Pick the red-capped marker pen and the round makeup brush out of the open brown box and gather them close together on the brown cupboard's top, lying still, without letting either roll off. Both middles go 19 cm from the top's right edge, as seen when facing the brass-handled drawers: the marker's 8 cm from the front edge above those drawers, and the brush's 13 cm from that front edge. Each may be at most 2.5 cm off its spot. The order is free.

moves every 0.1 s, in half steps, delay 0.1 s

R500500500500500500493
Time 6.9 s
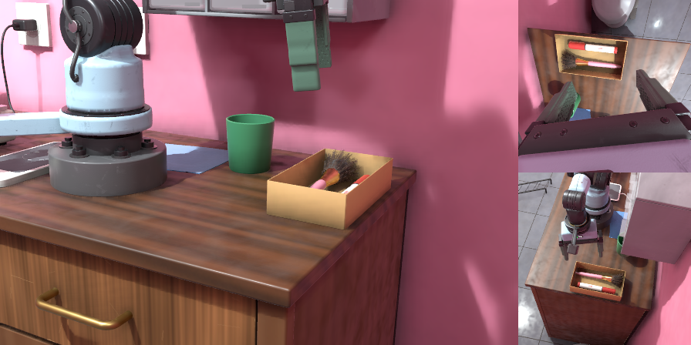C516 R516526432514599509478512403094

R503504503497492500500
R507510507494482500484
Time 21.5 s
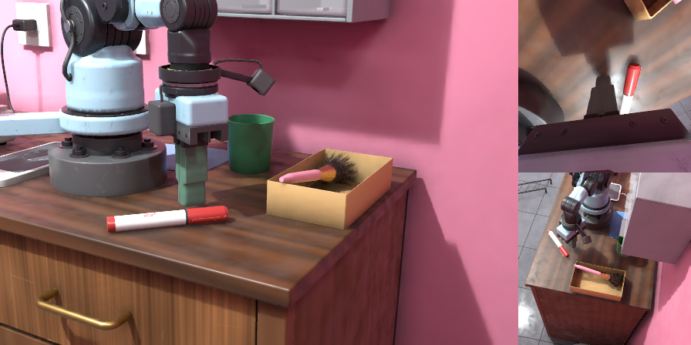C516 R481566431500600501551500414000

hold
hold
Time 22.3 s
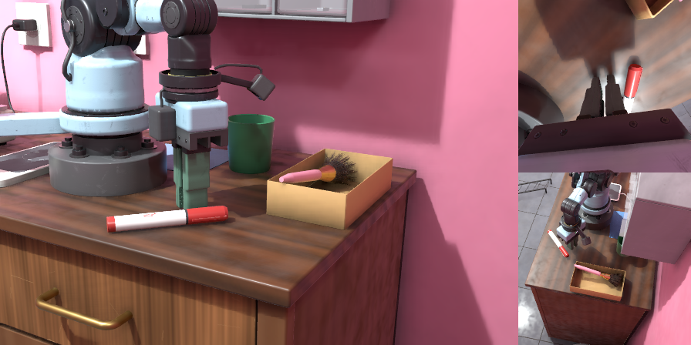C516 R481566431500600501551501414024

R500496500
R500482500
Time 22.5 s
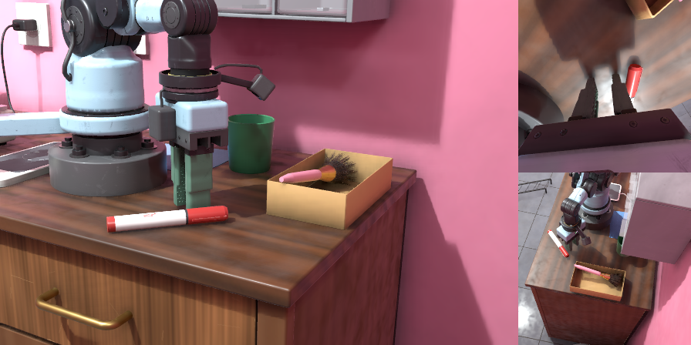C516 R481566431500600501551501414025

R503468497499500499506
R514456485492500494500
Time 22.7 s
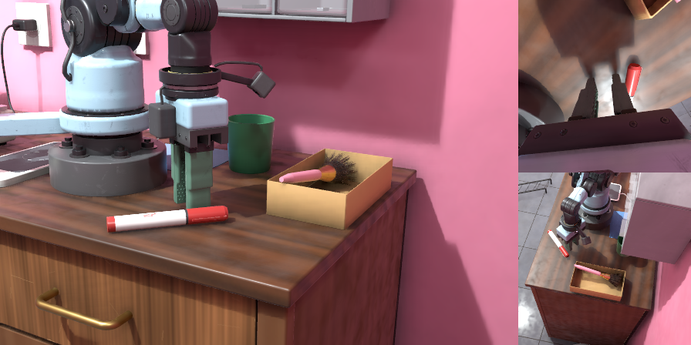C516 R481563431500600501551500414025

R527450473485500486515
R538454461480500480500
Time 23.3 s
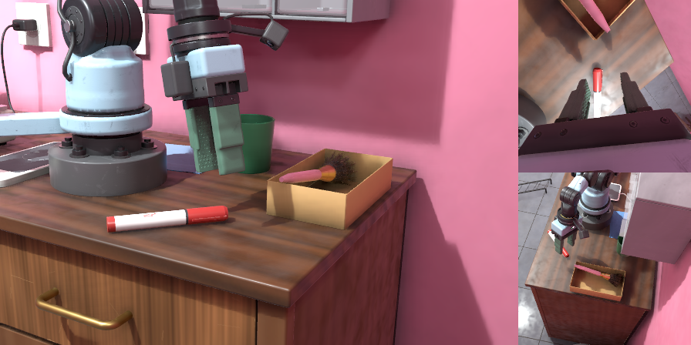C516 R493550420520596481549474417056

R547462450475500474512
R548462452475500474500
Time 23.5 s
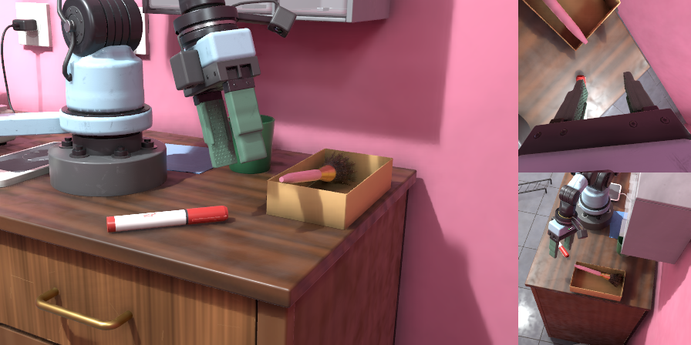C516 R498546415528592473546462420065

R545464455474500477500
R535470464481500482500
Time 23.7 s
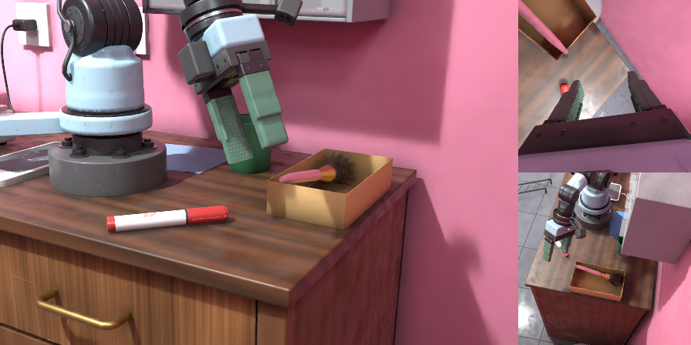C516 R503542410536586465542451423070

R524480476487500488500
R512490487493500493500
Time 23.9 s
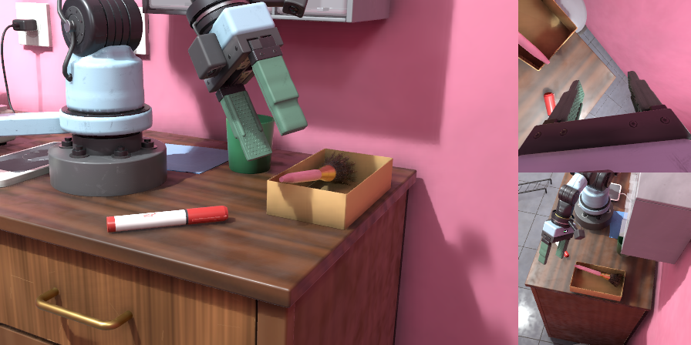C516 R507539406541582460539444426070

R504496496
hold
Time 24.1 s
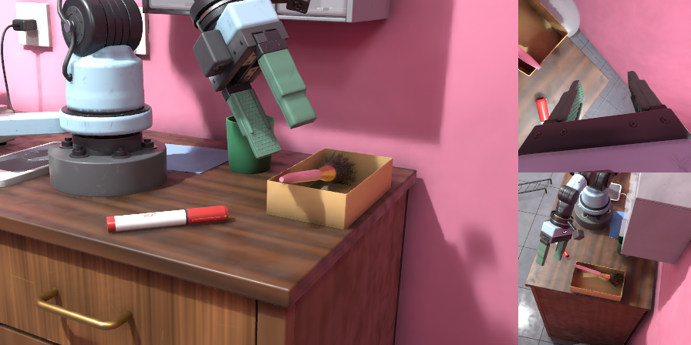C516 R508538405543580458537442428070

hold
R501508510504494507494
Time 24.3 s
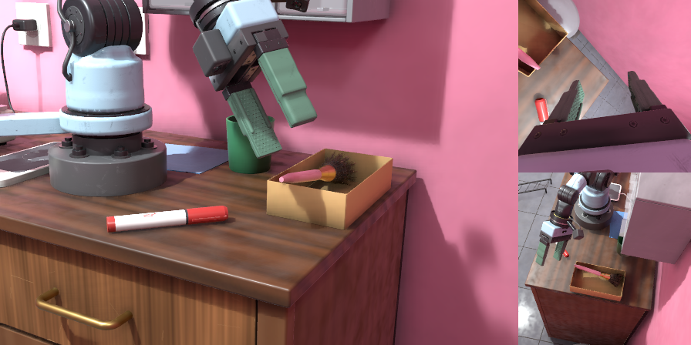C516 R508538405543580458537442428070

R503514521507488517487
R505518530511484525500
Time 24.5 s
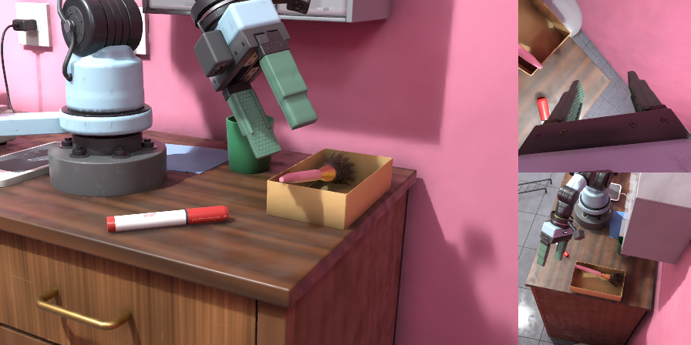C516 R508539407540583462544446428070

R505520533514482525479
R504522534514480525500
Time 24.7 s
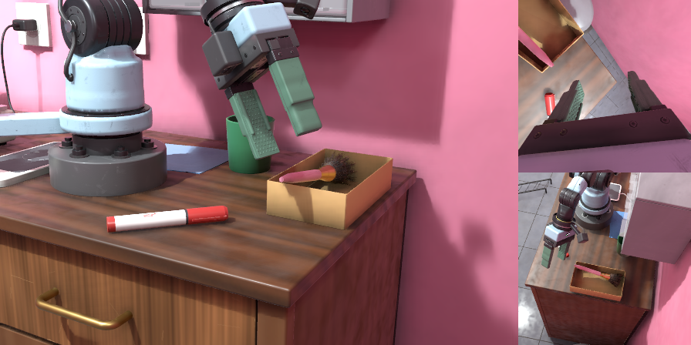C516 R509541411534588468553454429062

R504522534515480526480
R504520534514480528500
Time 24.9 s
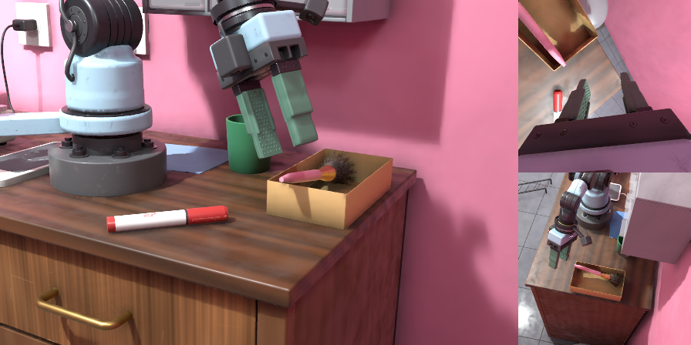C516 R509544414528593475562463431042

R502518533514482528493
R502518533514482525500
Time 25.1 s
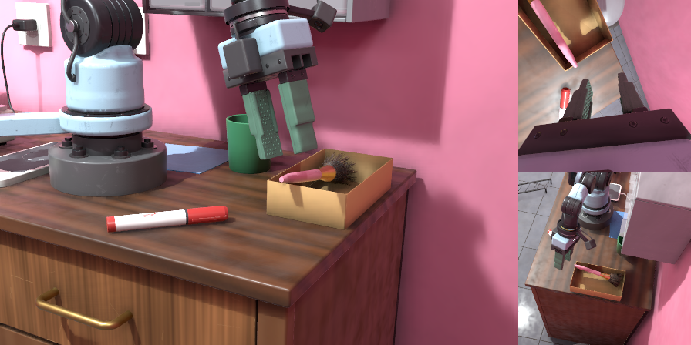C516 R509546418520596481570473434035

R502520533514480525492
R504520534515480526500
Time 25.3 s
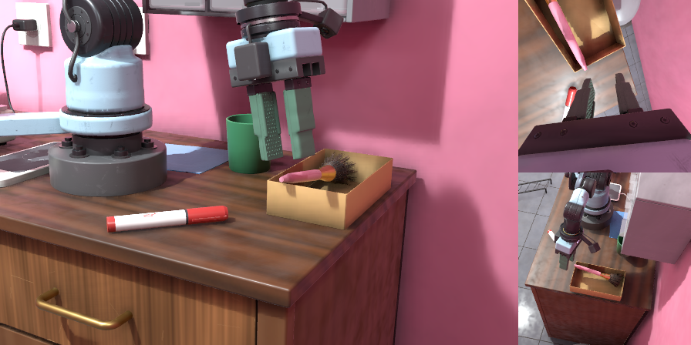C516 R509548421512598487576482438027

R502518533514482528495
R501514528513484523500
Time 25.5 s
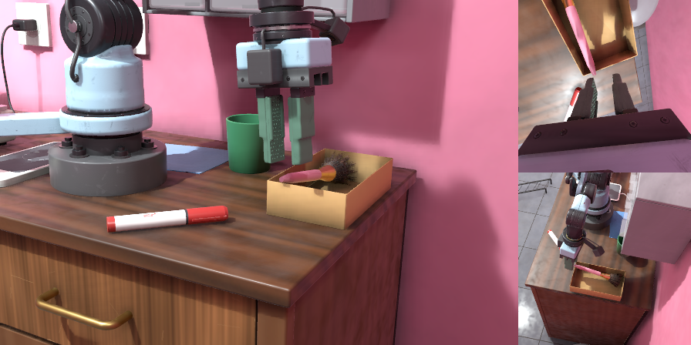C516 R510550425502600492582494443022

R500512524510486518500
R502508514506492510500
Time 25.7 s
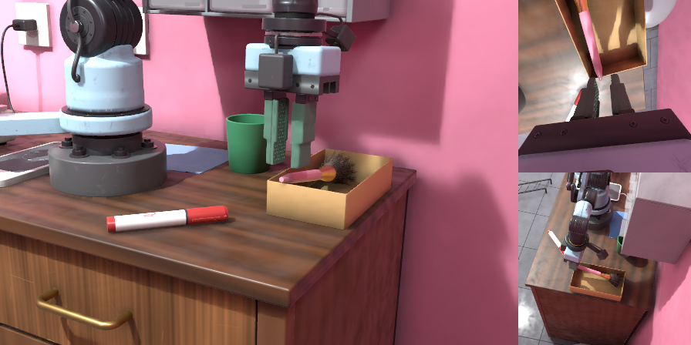C516 R509551428496600496585501447022

hold
R500500500
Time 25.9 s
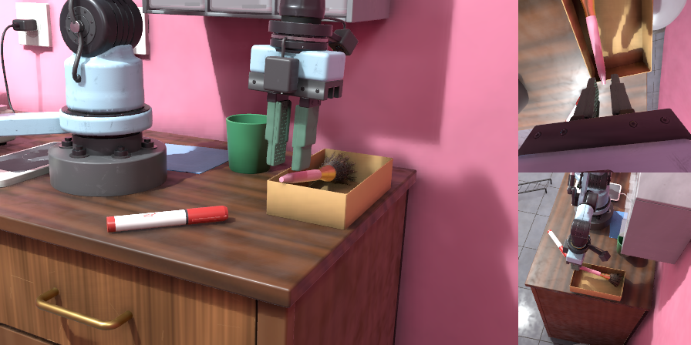C516 R510552428494600497585503448022

hold
R501500501
R508504512
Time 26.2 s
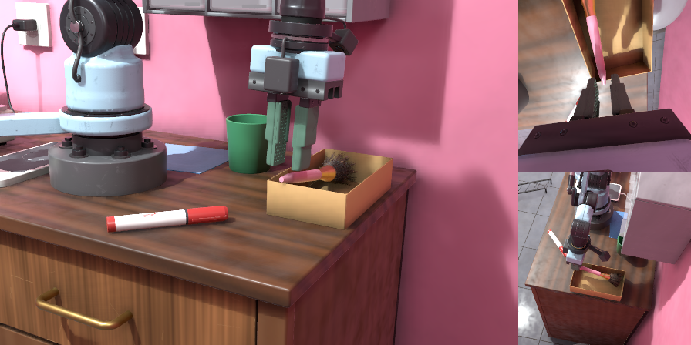C516 R510552428494600497585503448022

R515508526
R527512543
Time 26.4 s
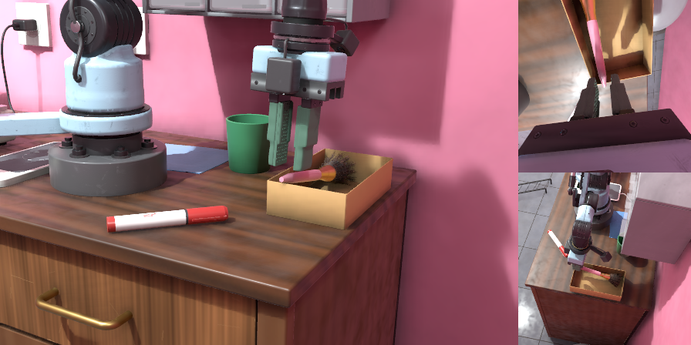C516 R511552431494600497585503448022

R534516553
R530520549
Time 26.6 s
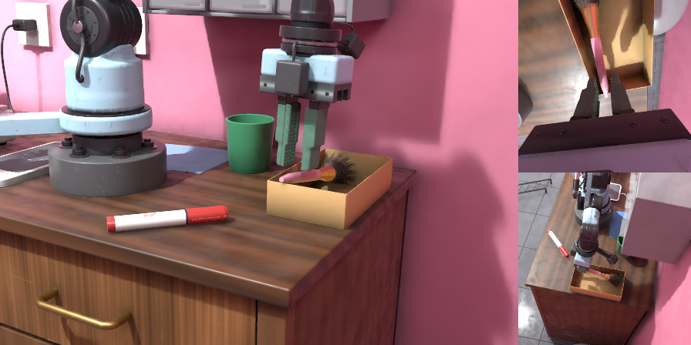C516 R515554436494600496585503448022

R522522537
R513522521
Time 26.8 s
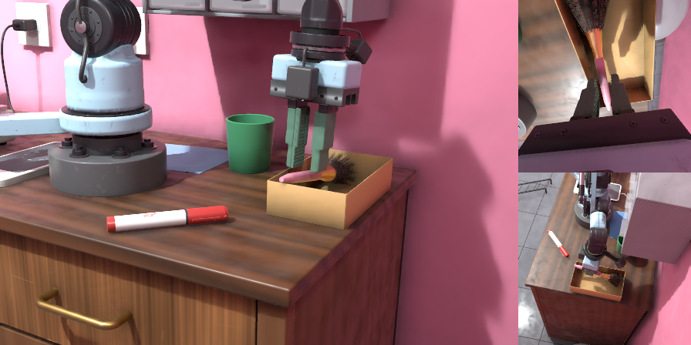C516 R517556440494600496585503448022

R505520509
R501512501
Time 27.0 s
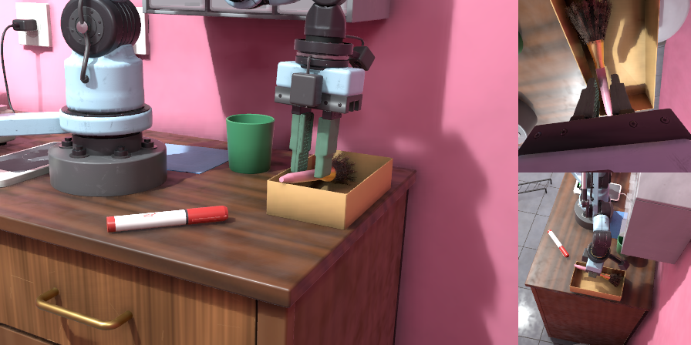C516 R518559442494600497585503448022

hold
hold
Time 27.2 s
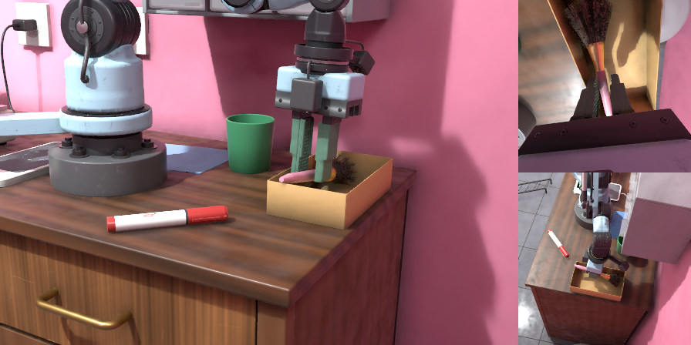C516 R518559442494600497585503448022

R500500500500500500478
hold
hold
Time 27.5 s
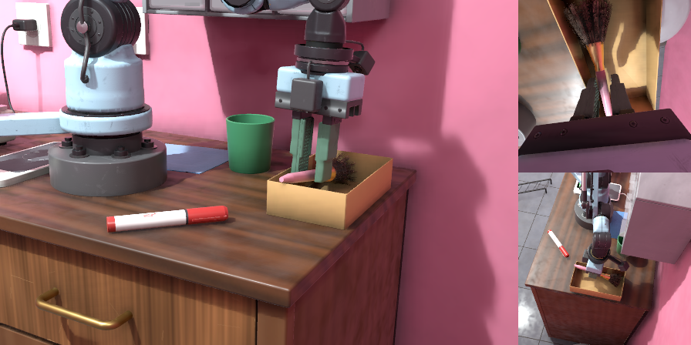C516 R518559442494600497585503448016

hold
hold
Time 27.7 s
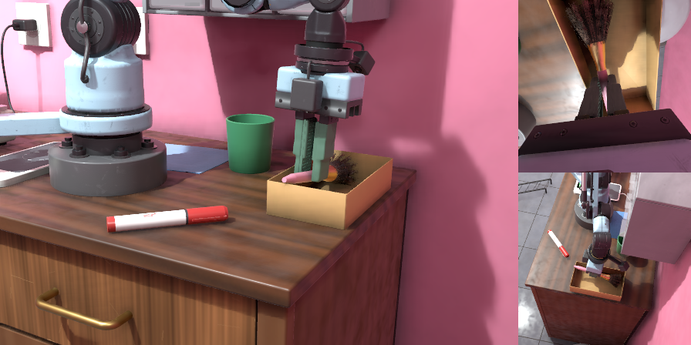C516 R518559442494600497585503448013

hold
R498488494
R492476485
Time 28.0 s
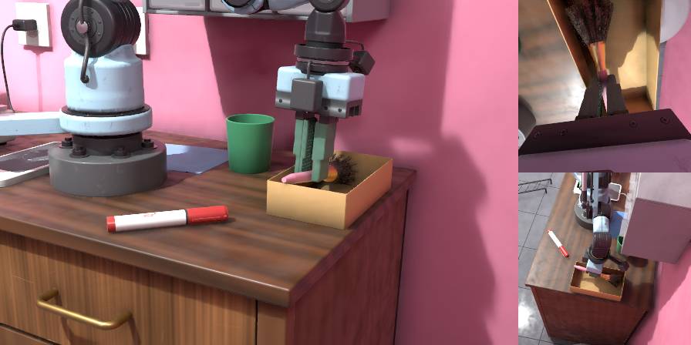C516 R518558441494600497585503448013

R482476468504500499500
R473482452507500496500
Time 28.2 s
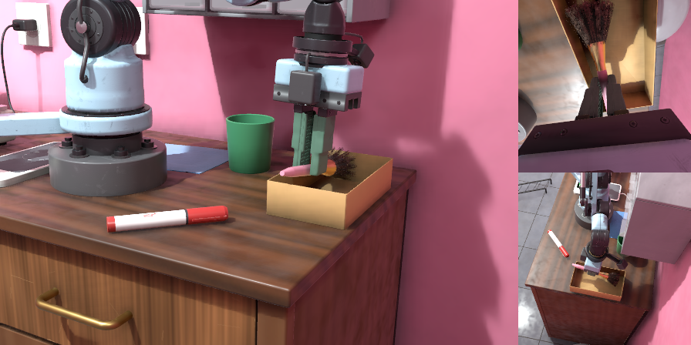C516 R516556438494600498585504448013

R473476449513500491500
R479468458518500487500
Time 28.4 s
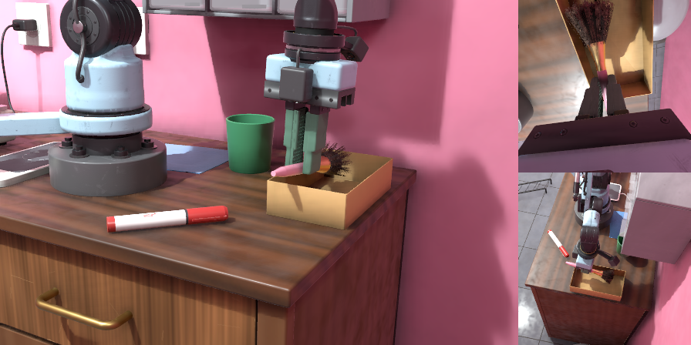C516 R513553433497600503585504448013

R486472472516500488500
R491480484512500492500
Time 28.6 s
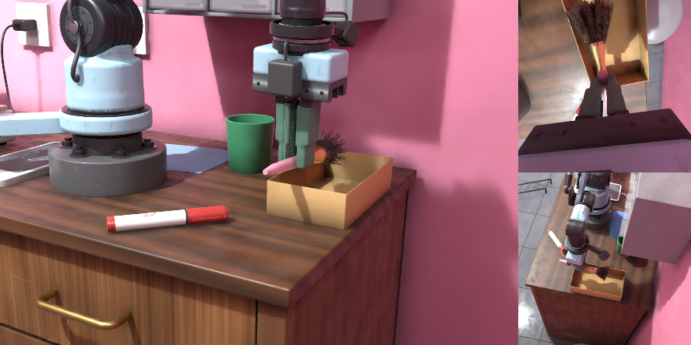C516 R511550429502600509586503448013

R498490494
R499496499
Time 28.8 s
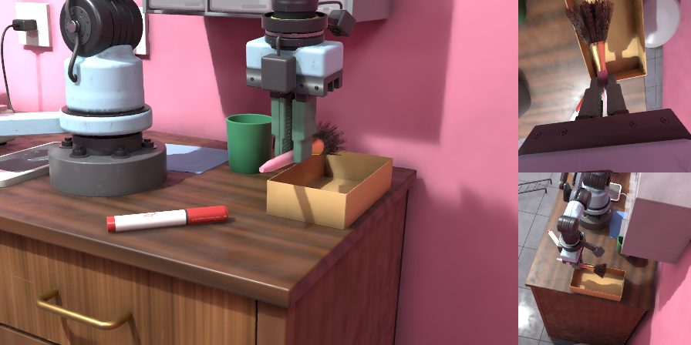C516 R511549429504599512586503448013

R500500500500500500500
R500500500
R497500500501502499500
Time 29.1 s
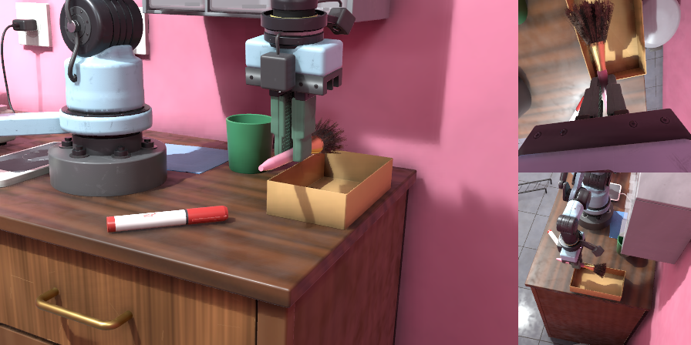C516 R511549429504599512586503448013

R483500502501506499500
R463502503501512499500
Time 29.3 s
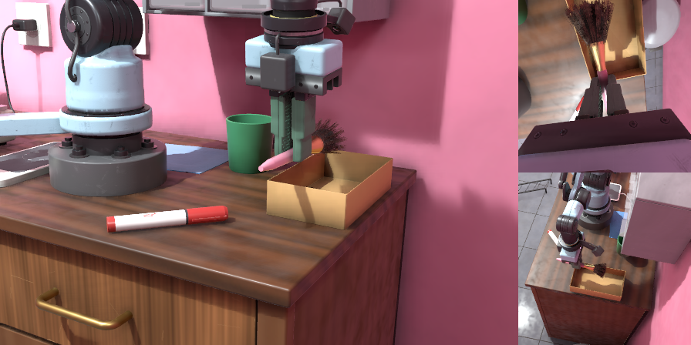C516 R510549429504599512585503448013

R437504505501520499500
R417506506503528497500
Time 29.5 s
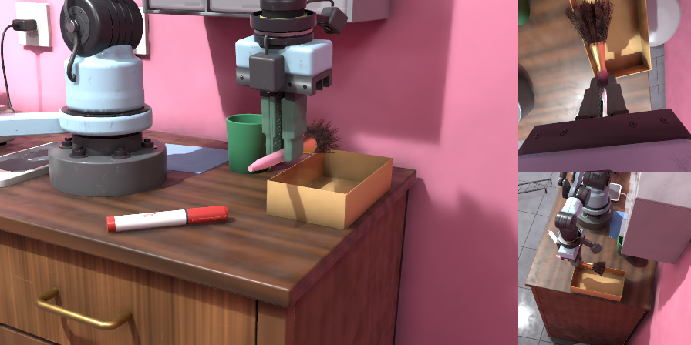C516 R506549429505599513582503443013

R406510508503532497500
R405516507503534497500
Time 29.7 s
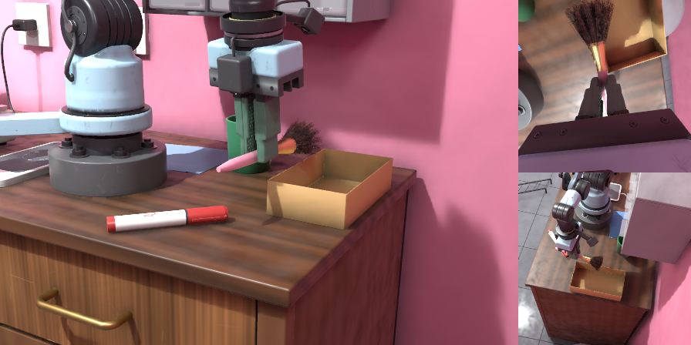C516 R497550429508599513576502435013

R417530506504536496500
R437544505504536496500
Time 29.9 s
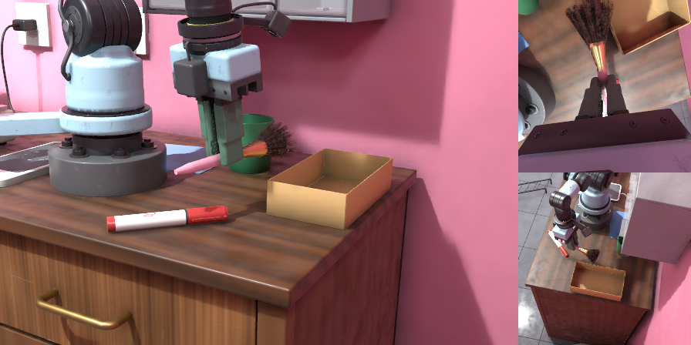C516 R487552430512598513567502426013

R462554502503532497500
R479556500501526499500
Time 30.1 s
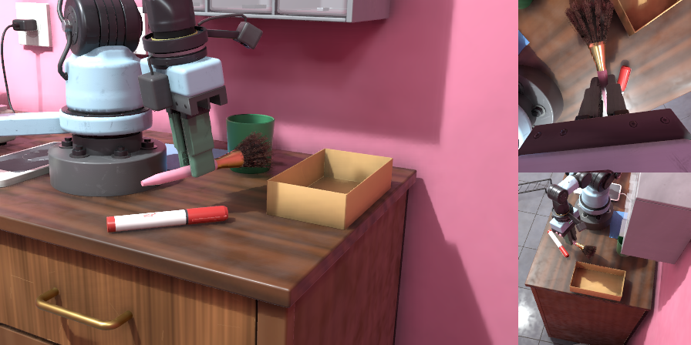C516 R481557431515598513557502418013

R492546499500516500500
R497532500501508501500
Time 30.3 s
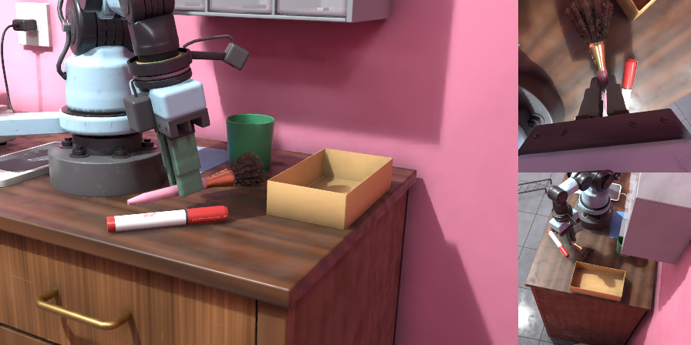C516 R479563430517598512550502413013

R499516501
hold
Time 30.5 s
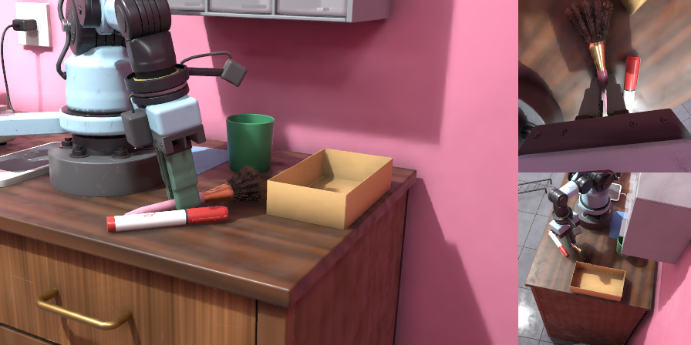C516 R479565430517598512548503412013

R500504500
R500504500500500500500
